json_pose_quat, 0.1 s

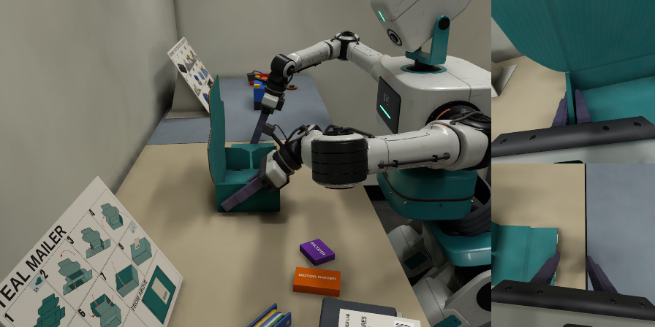R 482 -330 824, 37 -1 -93, -10 -99 -3, 64. L 539 109 825, 80 3 -60, -2 -100 -8, 12. Base. Camera 424 1029 1358, 7 -91 -42, -100 -5 -5
{"right": {"position": [0.482, -0.330, 0.824], "rotation": [0.004, -0.981, 0.051, -0.187], "gripper": 0.064}, "left": {"position": [0.539, 0.109, 0.825], "rotation": [0.030, -0.895, 0.027, -0.444], "gripper": 0.012}, "base": [0.000, 0.000, 0.000]}

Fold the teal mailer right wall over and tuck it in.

{"right": {"position": [0.484, -0.324, 0.826], "rotation": [0.062, -0.990, 0.045, -0.119], "gripper": 0.066}, "left": {"position": [0.541, 0.109, 0.814], "rotation": [0.057, -0.884, 0.027, -0.464], "gripper": 0.008}}
